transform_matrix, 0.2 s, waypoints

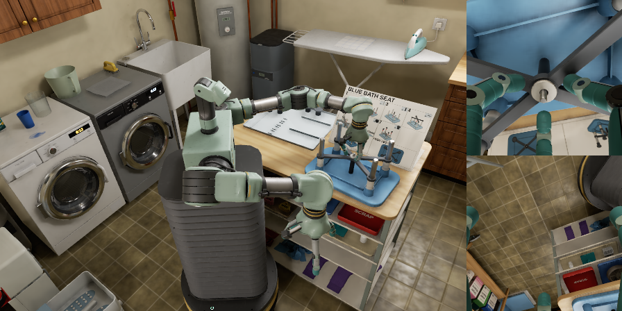R 334 -457 1112, 0 0 -100, 0 100 0, 142, tips 0 -82 147, 71 41 147, -71 41 147. L 626 110 973, 0 0 -100, -90 43 0, 48, tips 0 32 147, 28 -16 147, -27 -16 146. Base. Camera 188 -1056 1952, -6 78 -63, 100 1 -9
right matrix: -1.000 0.001 -0.002 0.334 0.001 1.000 0.003 -0.457 0.002 0.003 -1.000 1.112; gripper: 0.142; thumb: 0.000 -0.082 0.147; index: 0.071 0.041 0.147; middle: -0.071 0.041 0.147
left matrix: -0.428 -0.904 0.003 0.626 -0.904 0.428 -0.001 0.110 0.000 -0.004 -1.000 0.973; gripper: 0.048; thumb: 0.000 0.032 0.147; index: 0.028 -0.016 0.147; middle: -0.027 -0.016 0.146
base: 0.000 0.000 0.000

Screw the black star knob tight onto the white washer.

right matrix: -1.000 0.001 -0.002 0.334 0.001 1.000 0.002 -0.457 0.002 0.002 -1.000 1.112
left matrix: -0.428 -0.904 0.003 0.626 -0.904 0.428 -0.001 0.111 0.000 -0.003 -1.000 0.991
